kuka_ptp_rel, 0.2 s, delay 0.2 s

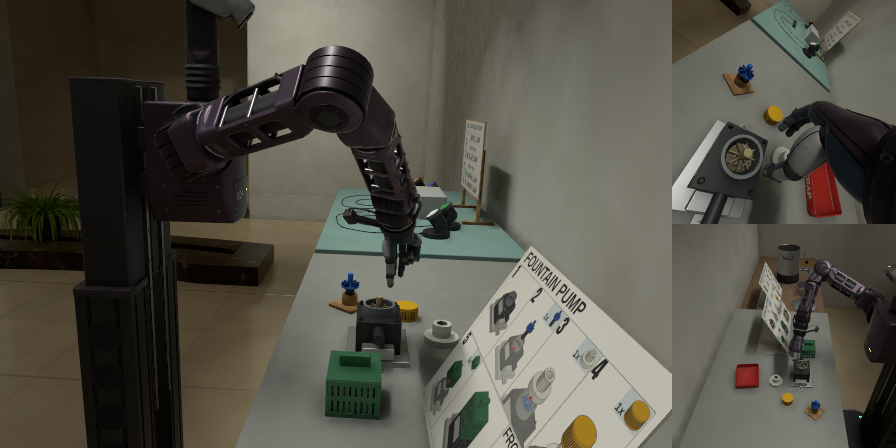R joints 116 37 -141 118 101 -14 -10, 425 -59 148, 2 0 -100, 28 96 0, 49, tips 13 9 105, 20 70 105, 6 71 105, -8 34 55, -18 33 50. Torso joints 683. Base. Camera 328 -1035 473, -2 97 -23, 100 2 3

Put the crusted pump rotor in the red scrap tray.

PTP_REL {A1 -1.80, A2 2.68, A3 2.93, A4 2.37, A5 -6.82, A6 -4.44, A7 7.45}
GRIP(49.4)
